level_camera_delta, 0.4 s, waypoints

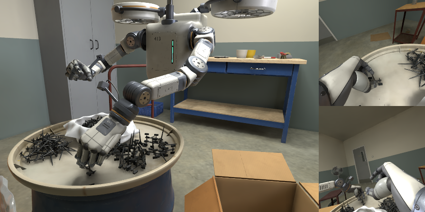R -276 90 778, 56 31 -77, -52 -60 -61, 14, tips 15 26 124, 15 67 125, 6 43 74, -10 40 66, -22 39 60. L -188 284 496, -35 91 20, 48 -1 88, 9, tips 14 -29 125, 15 -64 125, 6 -43 74, -10 -40 66, -22 -39 59. Camera 972, 0 26 97, 100 -1 0

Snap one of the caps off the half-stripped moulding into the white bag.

R500500500500500500499t500500500i501500500m500500500r500500500l500500500 L500500500500500500491t500490499i500507500m500500501r500500501l500500500
